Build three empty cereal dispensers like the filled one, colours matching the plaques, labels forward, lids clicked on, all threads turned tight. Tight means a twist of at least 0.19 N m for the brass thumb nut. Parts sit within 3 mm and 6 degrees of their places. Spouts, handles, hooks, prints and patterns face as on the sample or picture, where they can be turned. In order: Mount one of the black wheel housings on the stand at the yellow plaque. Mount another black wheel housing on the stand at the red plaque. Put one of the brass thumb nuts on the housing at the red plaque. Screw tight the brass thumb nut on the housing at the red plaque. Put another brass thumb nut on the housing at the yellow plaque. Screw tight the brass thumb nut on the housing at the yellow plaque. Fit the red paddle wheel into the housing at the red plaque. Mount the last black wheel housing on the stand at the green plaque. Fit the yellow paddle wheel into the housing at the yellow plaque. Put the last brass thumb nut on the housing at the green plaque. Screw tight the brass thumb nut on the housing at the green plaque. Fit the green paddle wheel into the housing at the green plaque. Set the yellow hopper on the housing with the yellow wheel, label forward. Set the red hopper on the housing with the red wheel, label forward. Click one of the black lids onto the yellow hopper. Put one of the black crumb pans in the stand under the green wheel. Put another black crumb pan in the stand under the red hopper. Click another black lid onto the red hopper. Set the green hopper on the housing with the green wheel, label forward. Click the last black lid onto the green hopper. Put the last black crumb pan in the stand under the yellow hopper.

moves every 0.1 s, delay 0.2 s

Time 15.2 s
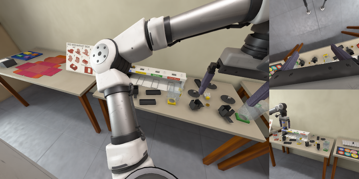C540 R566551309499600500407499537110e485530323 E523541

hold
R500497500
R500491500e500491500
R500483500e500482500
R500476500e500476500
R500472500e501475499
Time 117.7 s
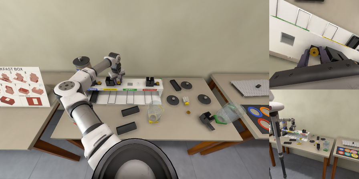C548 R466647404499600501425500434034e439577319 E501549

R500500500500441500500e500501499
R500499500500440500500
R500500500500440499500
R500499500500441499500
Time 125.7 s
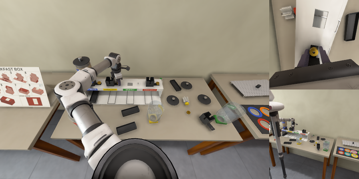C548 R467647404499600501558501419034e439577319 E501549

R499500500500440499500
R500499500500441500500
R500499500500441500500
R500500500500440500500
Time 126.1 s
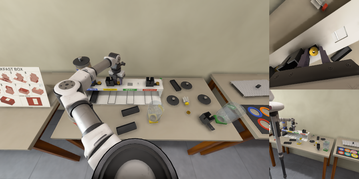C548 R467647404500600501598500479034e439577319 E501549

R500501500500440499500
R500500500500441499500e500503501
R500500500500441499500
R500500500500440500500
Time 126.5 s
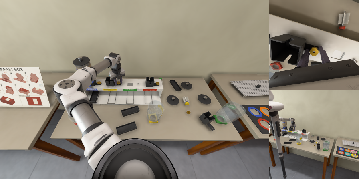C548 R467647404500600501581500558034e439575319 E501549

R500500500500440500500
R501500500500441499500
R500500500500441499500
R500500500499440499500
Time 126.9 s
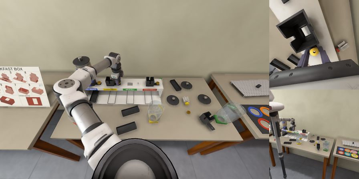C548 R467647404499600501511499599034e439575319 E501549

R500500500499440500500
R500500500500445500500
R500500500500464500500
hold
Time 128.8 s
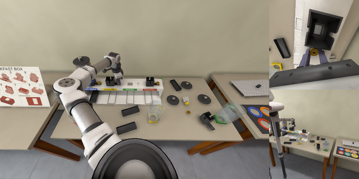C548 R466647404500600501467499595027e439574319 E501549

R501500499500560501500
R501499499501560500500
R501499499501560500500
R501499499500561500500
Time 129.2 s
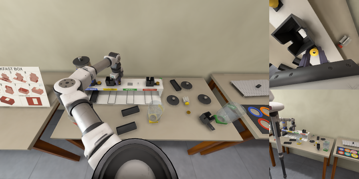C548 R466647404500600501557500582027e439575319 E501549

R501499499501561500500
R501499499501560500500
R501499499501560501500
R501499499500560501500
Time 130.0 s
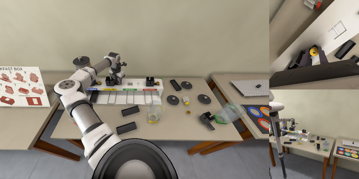C548 R467647404500600501582500443027e439576319 E501549

R500499499501560501500
R500499499501561501500
R501499500501561501500
R501499500501560501500
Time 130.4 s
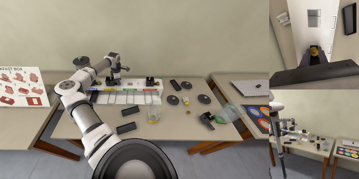C548 R467647404500600500513500401027e439577319 E501549

R500499500501560501500
R500499500501560501500
R500499500501560500500
R501499500501560500500
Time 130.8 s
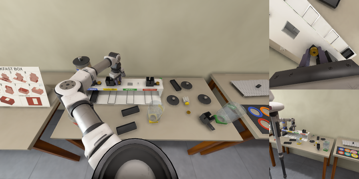C548 R467647404500600500434500425027e439577319 E501549

R501499500501560500500
R501499500501556500510
R501499500501536500508
R501499500501515500500
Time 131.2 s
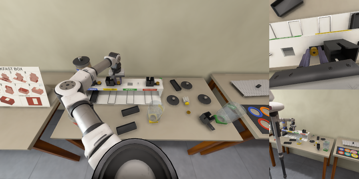C548 R466647404499600500400499508027e439577319 E501549

hold
hold
hold
R499500500
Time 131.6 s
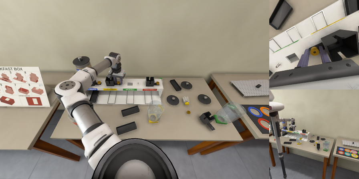C548 R467647404499600501402499521035e439577319 E501549

hold
hold
hold
R500500500500476500500
R500500500500453499500
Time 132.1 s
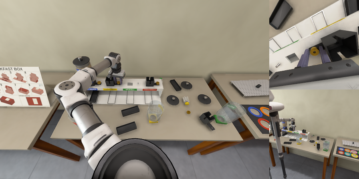C548 R467647404499600501402499521035e439577319 E501549

R500500500500442499500
R499500500500441499500
R500500500500440500500
R500500500500440500500
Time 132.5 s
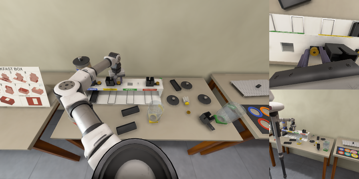C548 R467647404500600501413500451035e439577319 E501549

R500500500500441499500
R500500500500441499500
R500500500500440499500
R500500500500440499500
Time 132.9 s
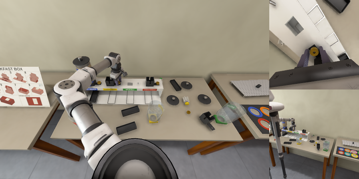C548 R467647404500600501478501402035e439576319 E501549

R500500500500441499500
R500500500499441500500e499506500
R500500500499441500500
R500501500500440499500
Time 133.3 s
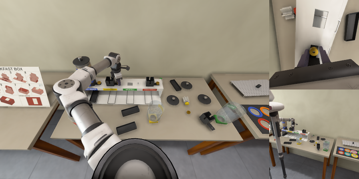C548 R467647404500600501549501413035e439575319 E501549

R500499501501440500500
R500499500500440500500
R500500500500441499500
R500501500500441499500
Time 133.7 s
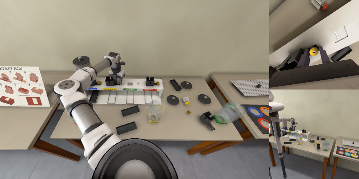C548 R467646404499600501599501489035e439576319 E501549

R500500499500441500500
R500500500500440500500
R500500500500440499500
R500500500500441499500
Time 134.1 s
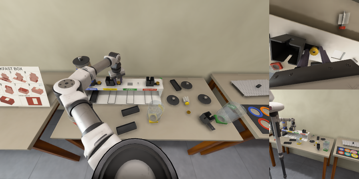C548 R467646404499600501581500558035e439575319 E501549

R500500500500441499500
R500500500500441500500e501501502
R500500500499440500500
R500500500499440499500
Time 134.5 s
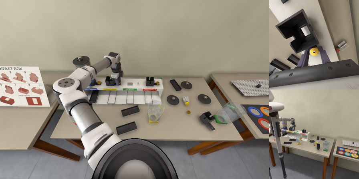C548 R467647404500600501501499600035e439574319 E501549

R500500500500440499500
R500500500500445500500
R500500500500464500500
R500500500500485500500
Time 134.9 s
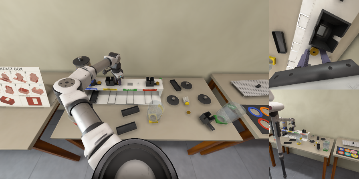C548 R467647404500600501434499575035e439574319 E501549

hold
R500500500500500500482
hold
hold
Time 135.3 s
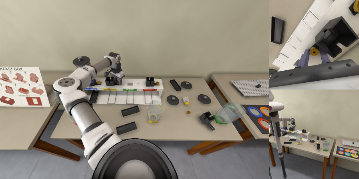C548 R467647404500600501419499558035e439573319 E501549

hold
hold
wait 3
R501500500500524500500
R501500500500547500500
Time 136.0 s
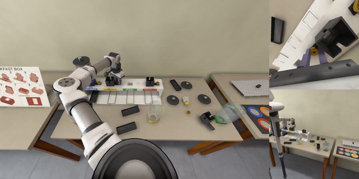C548 R466647404499600501419499558025e439573319 E501549

R501500500500559500500
R501500500500560501500
R501500499500560501500
R501499499500560500500
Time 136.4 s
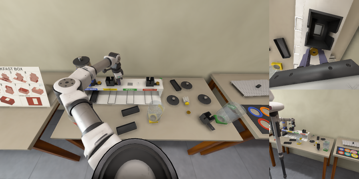C548 R467647404500600501468499595025e439574319 E501549

R501499500500560500500
R501499500500560500500
R501499500500560500500
R501499500500560500500
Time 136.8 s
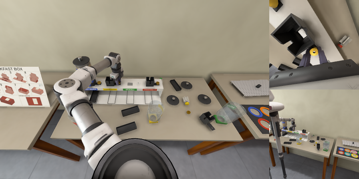C548 R467647404500600501558500582025e439575319 E501549

R501499500500559501500
R501499500501559501500
R501499500501560501500
R501499500500560501500
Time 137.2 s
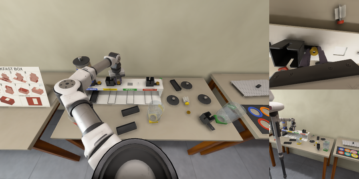C548 R467647404500600501599500512025e439576319 E501549

R501499500500560501500
R501499500500560501500
R501499500501560500500
R501499500501559500500
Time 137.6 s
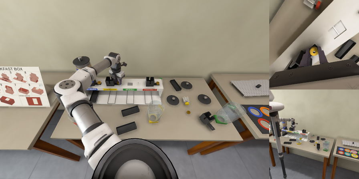C548 R466647404500600500575500434025e439576319 E501549

R501499500501559501500
R501499500501560501500
R501499500501560500500
R501499500501560500500
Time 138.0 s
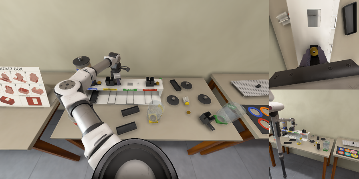C548 R466647404499600500512500401025e439577319 E501549

R501499500501560500500
R501499500500560500500
R501499499500559500500
R501499499500559500500
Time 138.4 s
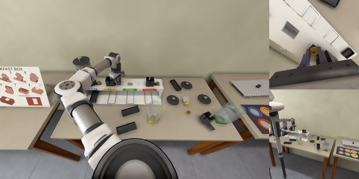C548 R466647404499600501434500425025e439577319 E501549

R501499499500560500500
R501499499501556500510
R501499499501536500509
R501498499500515501500
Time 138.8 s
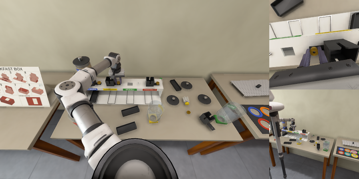C548 R466647404500600501400500508025e439578319 E501549

R500499500
R499500501500500500500
hold
hold
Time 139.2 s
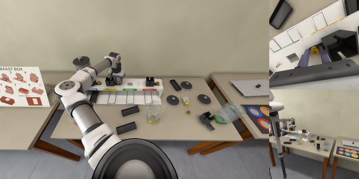C548 R467647404499600501402499521034e439577319 E501549

hold
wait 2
R500500500500477500500e500503500
R500500500500453500500
R500501500500441500500
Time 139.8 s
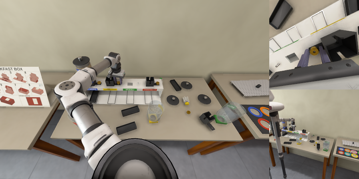C548 R467647404500600501402500519034e439578319 E501549

R500500500500441500500
R500500500500441499500
R500500500500440499500
R500500500500440499500
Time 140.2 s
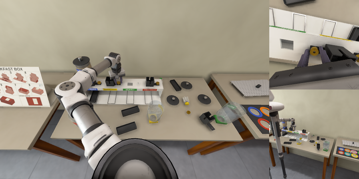C548 R467647404499600501419500442034e439578319 E501549

R500500500500441500500
R500500500500441500500
R500500500500440499500
R500500500500440499500
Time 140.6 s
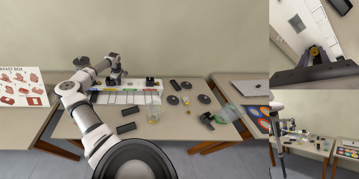C548 R467647404499600501489501401034e439577319 E501549

R500500500500441499500
R500499500500441500500
R500499500500440500500e499501500
R500500500500440499500
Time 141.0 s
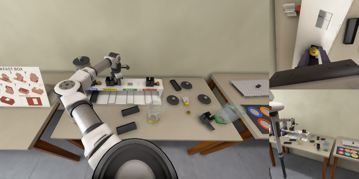C548 R467647404500600501566501425034e439576319 E501549

R500501499500441499500
R500500500500441500500
R500500500500441500500
R500500500500440499500
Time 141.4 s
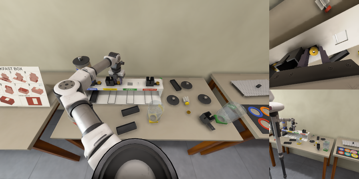C548 R467647404500600501600500499034e439576319 E501549

R500500500500440499500
R500500500500440499500
R500500500500441500500
R500500500499441500500
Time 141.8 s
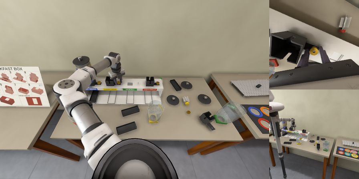C548 R467647404500600501567499574034e439575319 E501549

R500500500499441499500
R500500500500440499500
R500500500500440500500e499499498
R500500500500441500500
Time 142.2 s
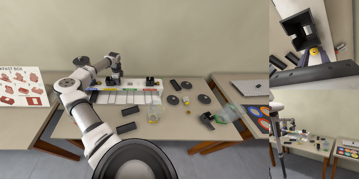C548 R467647404500600500501500600034e439574319 E501549

R500500500500445500500
R500500500500464500500
R500500500500485500500
R500500500
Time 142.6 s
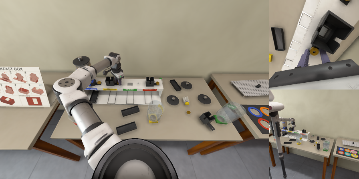C548 R467647404499600501427499569034e439574319 E501549

R500500500500500500482
hold
hold
hold
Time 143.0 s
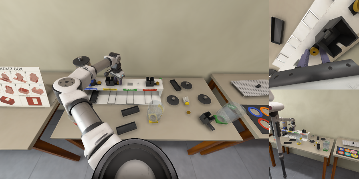C548 R467647404499600501419499558034e439573319 E501549

hold
hold
R501500500500523500500
R501500500500547500500
R501500500500559500500
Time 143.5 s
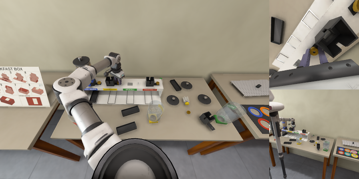C548 R466647404499600501419499558026e439573319 E501549

R501500499500561500500
R500500499500561501500
R500500499500561501500
R501500500500561501500
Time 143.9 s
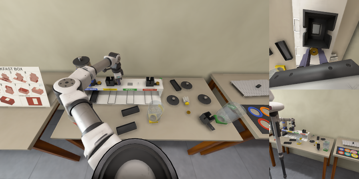C548 R467647404500600501487499599025e439574319 E501549

R501500500500562500500
R500500500500563500500
R500500500501562500500
R500500500501561501500
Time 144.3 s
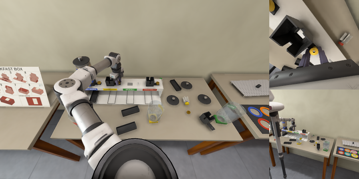C548 R467647404500600500565500576026e439575319 E501549

R501500500500562501500
R500500500500562500500
R501500500500562500500
R501500500500562500500
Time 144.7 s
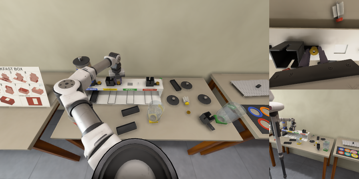C548 R466647404499600501600501503026e439576319 E501549

R501500500500563500500
R501500500500563500500
R501500500500562500500
R501500500500562501500
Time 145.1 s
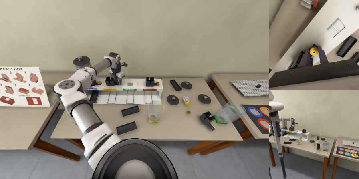C548 R466647404500600501569501428026e439576319 E501549

R501500499500562501500
R500500499500562500500
R499500499500560500500
R500500500500561500500
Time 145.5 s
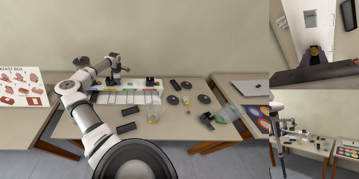C548 R467647404499600501502501400026e439577319 E501549

R500500500500562501500
R500500500500562501500
R500500500500557500500
R500500500500539500500
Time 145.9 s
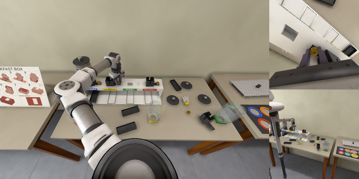C548 R467647404500600501428500431026e439577319 E501549

hold
hold
hold
R501500500500525500500
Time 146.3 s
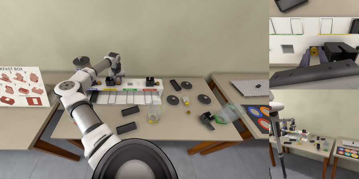C548 R466647404500600501403500477026e439577319 E501549

R501500500500544500500
R501500501500536500500
R501500501500516500500
hold
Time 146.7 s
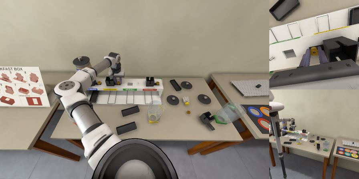C548 R466647404500600501400500506026e439577319 E501549

hold
R501500500501504500510
R501500500500503500508
R501500500500503500500
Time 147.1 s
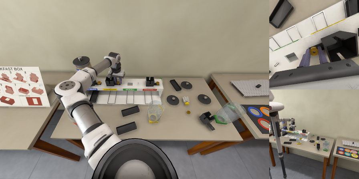C548 R466647404500600500402500518026e439577319 E501549

hold
hold
hold
hold
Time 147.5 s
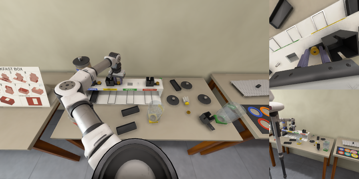C548 R467647404500600501402499520034e439577319 E501549

hold
hold
R499489500e499497499
R499477500e498493498
R500467500500499500500e498487497
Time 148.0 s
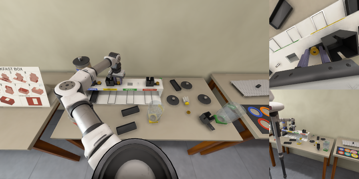C548 R467647404500600501402499521034e439577319 E501549

R500466499500496500500e499484499
R502475496500491500500e498487498
R505487491500486500500e496490496
R510498483500482500500
